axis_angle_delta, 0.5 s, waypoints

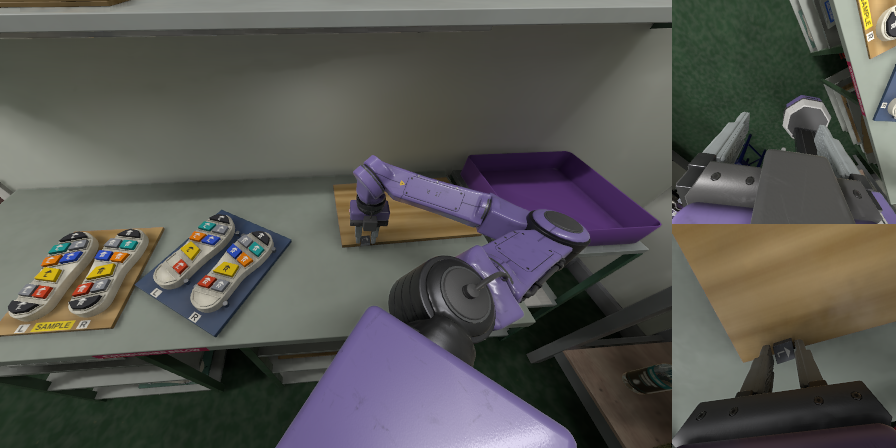R 283 -464 874, 0 0 -100, -82 -58 0, 32. L 484 332 1131, 0 0 -100, 0 -100 0, 94. Base. Head -54 48. Camera 96 -64 1417, 39 -54 -75, -81 -59 0

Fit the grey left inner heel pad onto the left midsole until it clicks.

right position: 0.0 0.0 -0.2; rotation: 0.05 -0.42 -0.91 0.1; gripper: 0.0
left position: 0.0 0.0 0.0
base: 0.0 0.0 0.0
head: 0.5 -0.3
